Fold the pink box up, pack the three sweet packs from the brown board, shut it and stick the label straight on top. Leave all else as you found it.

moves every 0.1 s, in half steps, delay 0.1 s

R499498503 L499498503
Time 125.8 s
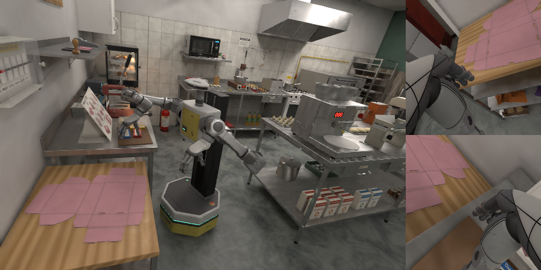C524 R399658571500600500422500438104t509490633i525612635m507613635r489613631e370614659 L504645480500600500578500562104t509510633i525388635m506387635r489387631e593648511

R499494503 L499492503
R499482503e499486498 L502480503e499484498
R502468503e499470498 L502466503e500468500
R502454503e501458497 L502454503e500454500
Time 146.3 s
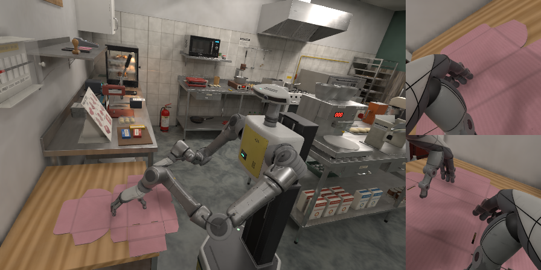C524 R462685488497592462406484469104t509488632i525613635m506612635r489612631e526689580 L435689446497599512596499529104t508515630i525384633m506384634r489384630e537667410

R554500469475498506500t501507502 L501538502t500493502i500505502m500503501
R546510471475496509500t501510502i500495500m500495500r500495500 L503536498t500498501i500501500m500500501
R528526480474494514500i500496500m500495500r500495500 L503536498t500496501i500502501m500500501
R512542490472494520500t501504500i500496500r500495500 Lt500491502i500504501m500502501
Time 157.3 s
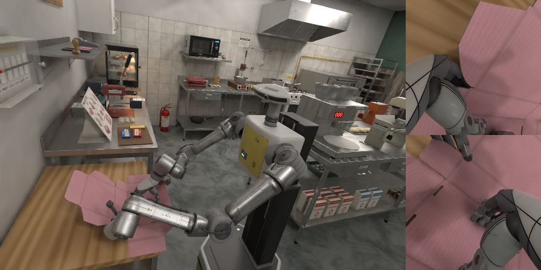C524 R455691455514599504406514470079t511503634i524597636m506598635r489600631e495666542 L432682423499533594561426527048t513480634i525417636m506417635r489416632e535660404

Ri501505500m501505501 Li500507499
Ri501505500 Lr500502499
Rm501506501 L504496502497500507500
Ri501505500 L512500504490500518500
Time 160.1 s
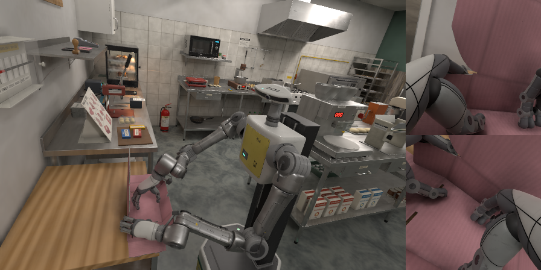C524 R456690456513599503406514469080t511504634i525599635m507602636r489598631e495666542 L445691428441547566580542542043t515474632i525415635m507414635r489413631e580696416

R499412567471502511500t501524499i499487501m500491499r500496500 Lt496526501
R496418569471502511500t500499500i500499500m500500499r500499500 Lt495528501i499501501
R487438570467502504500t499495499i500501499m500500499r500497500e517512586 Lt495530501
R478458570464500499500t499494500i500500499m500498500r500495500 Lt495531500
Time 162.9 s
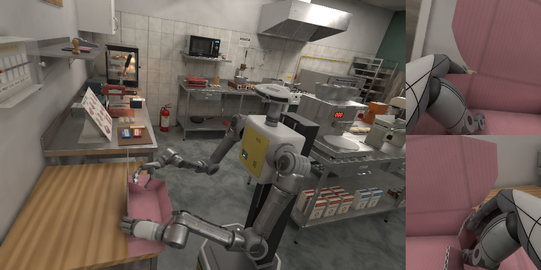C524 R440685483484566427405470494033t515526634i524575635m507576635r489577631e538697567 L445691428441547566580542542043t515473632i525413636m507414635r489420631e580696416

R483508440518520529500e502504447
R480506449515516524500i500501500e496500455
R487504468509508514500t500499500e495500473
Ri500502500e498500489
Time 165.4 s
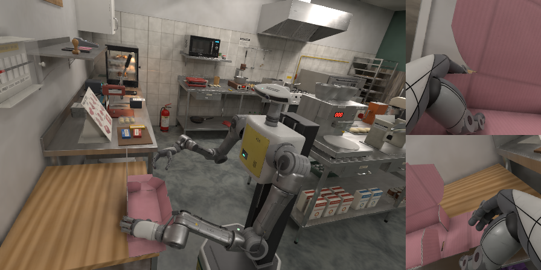C524 R461680521492554416400499509055t513516634i525586635m506586636r489587631e560693598 L445691428441547566580542542044t515473632i525412635m507414635r489420631e580696416

R521590518494514499500r500503500
R498584501497508499500i500502500
R479572489t500499500
R458546479
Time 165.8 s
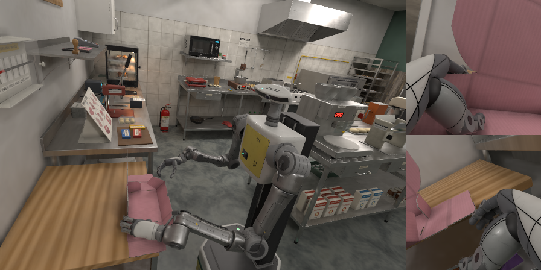C524 R466697526482550415402500520060t512513634i525589635m507589635r489590631e580697592 L445691428441547566580542542043t515473632i525412635m507414635r489420631e580696416

R440516472t500499500i500501500m500501500
R451472479505496504500t500498500i500502500m500502500r500502500
R477434493508490509500t500499500i500501500m500501500r500501500
R493414493510482515500t499496500i500504500m500504500r500504500
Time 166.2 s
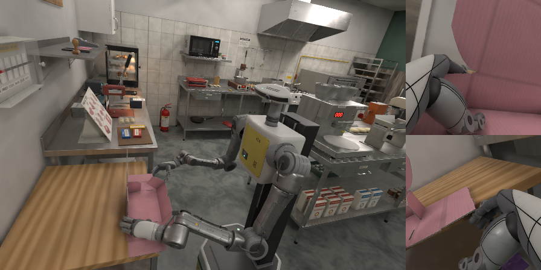C524 R456701522483550415402498519062t512512634i525590635m507590635r489591631e570698588 L445691428441547566580542542043t515473632i525412636m507414635r489420631e580696416

R495412477509476518500t500499500i500502500m500501500r500501500
R499422458508474521500t499496500i500505500m500504500r500503500
R506432442508474524500t500499500m500501500r500501500
R513450430506480529500t499495500i501507500m500504500r500504500
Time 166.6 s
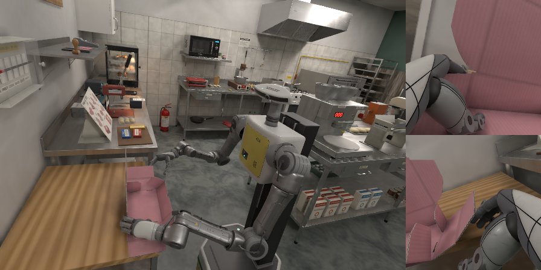C524 R456683518489554417401485504067t512509634i524593635m507593635r489593631e559693597 L445691428441547566580542542044t515473632i525412635m507414635r489420631e580696416

R515470427506488532500t500498500i501504500m500502500r500502500
R518488427503494536500t499495500i501506500m500505500r500505500
R521500432502498537500t499495500i501507500m500505500r500505500
R525512442499506536500
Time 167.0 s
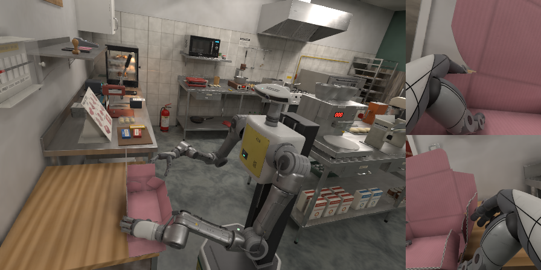C524 R459675503484555418408462492077t511505634i525600635m507597635r489597631e556696591 L445691428441547566580542542044t515473632i525412635m507414635r489420631e580696416

R527520450499512536500
R525522454499512532500i500499500
R520522457497512525500i500497500
R500512462499508506500i500496500
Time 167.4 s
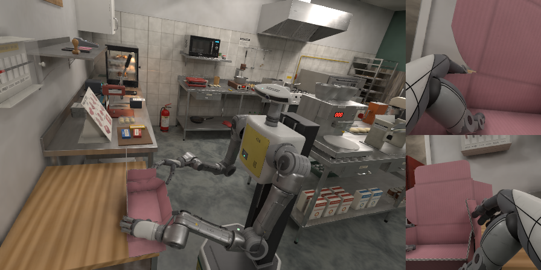C524 R465678493465549420420439498087t510501634i525607635m507601635r489601631e571702574 L445691428441547566580542542043t515473632i525412635m507414635r489420631e580696416

R478500469502502480500i500494501e472506459
R462494474504500465500i501494501e424500489
R455492477508498460500i501495501e394492512
R449494480516496466500t500499500e376482524
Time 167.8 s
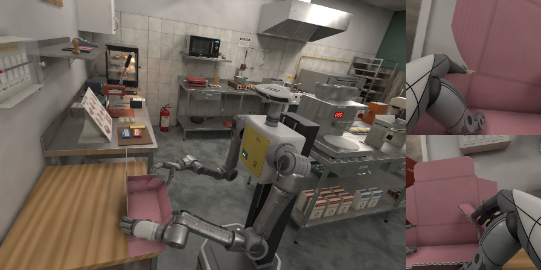C524 R462678486466551421416446501086t510501634i525603635m507602635r489601631e568704564 L445691428441547566580542542043t515472632i525412635m507414635r489420631e580696416

R448496481527492476500t500506500i499497500m500497500r500496500
R462500488534490486500t500508500i499497500r500495500
R478504495538490493500t500509501i499496501
R486510500535484495500t500509501i500495501m499495501r500496500
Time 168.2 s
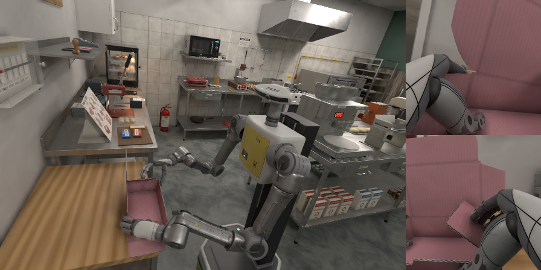C524 R454676483479568430408461490082t511502634i525599635m507601635r489598631e545699569 L445691428441547566580542542043t515472632i525412635m507414635r489420631e580696416

R485514502527476490500t500508500
R487516506517482489500t500505500i500498500
R490514504509492492500t499501500r500498500
Ri500501499r500497500
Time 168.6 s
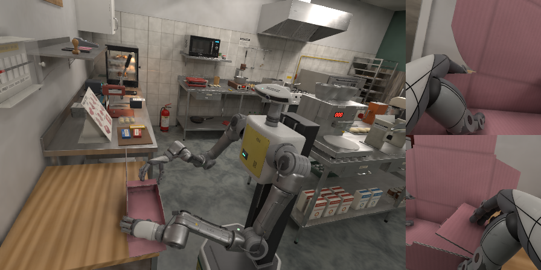C524 R452677484488580442410467472073t511508634i525594636m508598635r489595631e531692576 L445691428441547565580542543043t515472632i525412635m507414635r489420631e580696416

hold
Rt500499499
R496514500t500502499
R498514501502500499500t500507500i500497500m498496500
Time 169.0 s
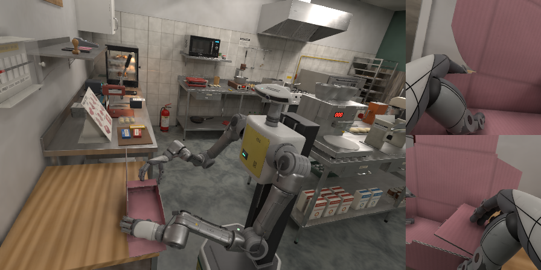C524 R452677484489581442410467471075t511506634i525595635m508598635r489594631e530692577 L445691428441547565580542543043t515472632i525412635m507414635r489420631e580696416

R502514503499500503500t500514500i500493500m498494500
R505514504498500504500t500516500i500492500m498492500
R507512503497498502500t501517499i499491500m499488500r500497500
R503510501500498500500t500516498i499491500m499485500r500494500
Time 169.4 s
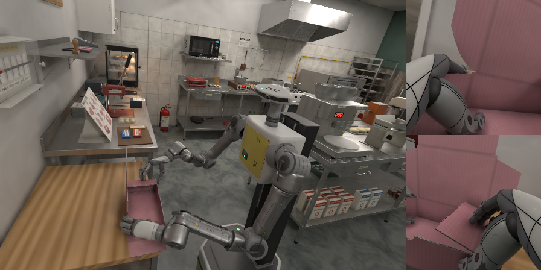C524 R453677485486580441412463471065t512513634i525589635m507600635r489593631e533693578 L445691428441547566580542543043t515472632i525412635m507414635r489420631e580696416

Rt500513498i500493499m499485499r500491500
Rt500509498i500497499m499486499r500491500
Rt500505499i500501500m499488500
R497510499501500494500t500503500i500504501m499491500
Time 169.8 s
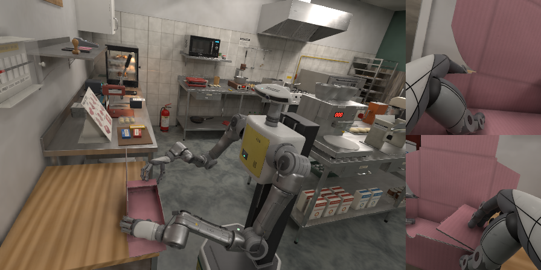C524 R454677485484579441413461471054t513517634i524580635m507594635r489589631e534693578 L445691428441547565580542543043t515472632i525412635m507414635r489420631e580696416

Rt500501500i500504501
hold
Rt499500500i501502500m499493500
R500512496502496496500t500499500i501502500
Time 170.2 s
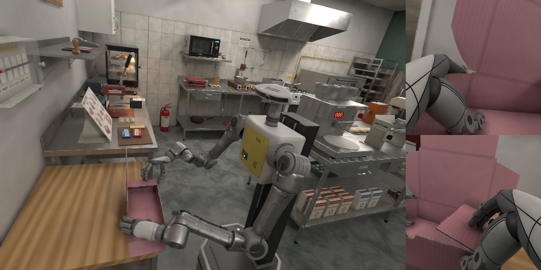C524 R454677485484579441413461471057t513515634i524584636m507593636r489587631e534693578 L445691428441547566580542543043t515472632i525412635m507414635r489420631e580696416

R501510487509484499500
R505508478513472501500
R508508476517466504500
R511512476518464503500r501497501
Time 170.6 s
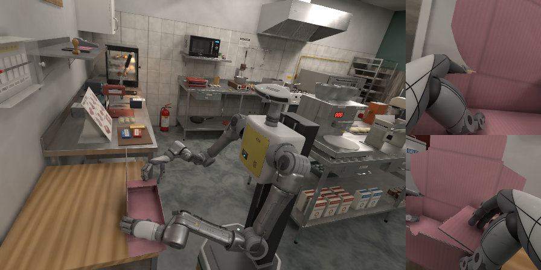C524 R454676485487581443417460461058t513514634i525586636m506590636r488585630e529690582 L445691428441547565580542543043t515472632i525412635m507414635r489420631e580696416

R509518485522464501500t500499500i500502500m500499500r501500501
R507520496522464501500m500501500r501502501
R501514509518464505500t499496500i500506500m500506500r500507500
R498512515513464509500t500499500i500502500m500502500r499503500
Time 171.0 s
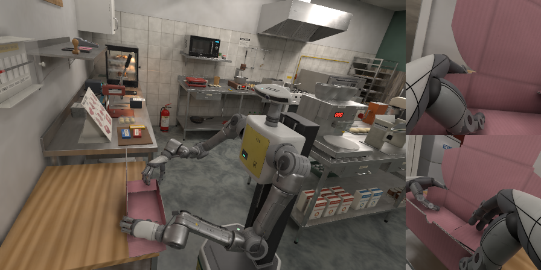C524 R457678482496589454432463436058t512513634i525588636m506587636r489587631e517679590 L445691428441547566580542543043t515472632i525412635m507414635r489420631e580696416

R499512517510464508500t499496500i500504500m500504500r499506500
R496510517510464508500t500498500i500501500m500501500r499503500
R494510513511464510500t499495500i500504500m500505500r500505500
R492510510512466511500t500498500i500502500m500501500r500502500
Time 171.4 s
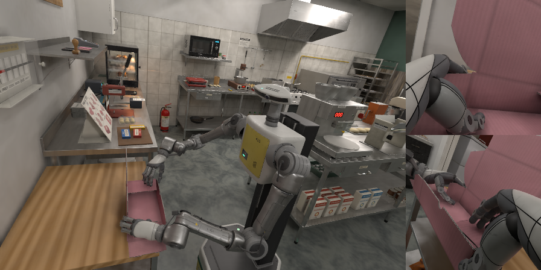C524 R457680485499592460455464418066t512510634i525592636m506593636r488595631e510667599 L445691428441547565580542543043t515472632i525412635m507414635r489420631e580696416

R492510503515466512500m501501500r500501500
R489510497517468513500t500501500i500499500r500497500
R490510495520468513500t500505500m500499500r500494500
R489510493518468514500t500508500i499497500m500497500r500494500
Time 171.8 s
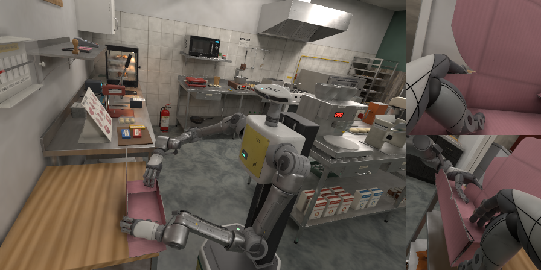C524 R456682487498595469480469407071t512508634i525594636m507596635r488596631e501656601 L445691428441547566580542543043t515472632i525412635m507414635r489420631e580696416

R487512491517470515500t500506500r500499500
R487514491518472517500t500504500m500498500r500499500
R487516491517474520500t499501500r500499500
R487516491517476523500t500504500i500496500m500495500
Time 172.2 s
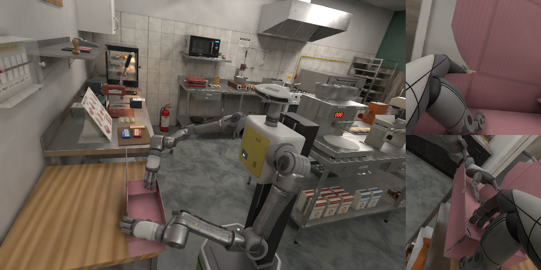C524 R453684486490598482508482402061t513515634i524592636m507594635r488592631e493648595 L445691428441547566580542543043t515472632i525412635m507414635r489420631e580696416

R489518493514480522500t500504500i500495500
R492518495510482520500t500505500i500495500m500496500r500499500
R494518499504488518500t500505499i500494500m500496500
R496518500501492516500t500504499i500494500m500496500r500499500
